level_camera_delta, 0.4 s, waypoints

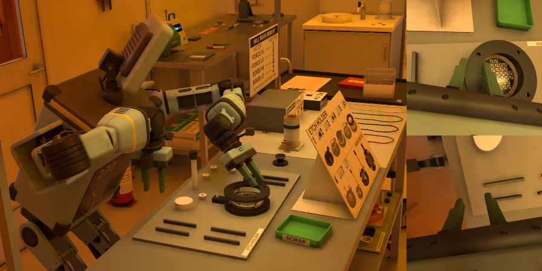R -174 716 1552, 1 100 -1, 94 -1 -34, 38. L 131 761 1663, 54 71 -45, -64 0 -77, 27. Base. Camera 832, -2 34 94, 100 5 0

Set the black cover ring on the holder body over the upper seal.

R500500500 L500512500500500500494 B500500500
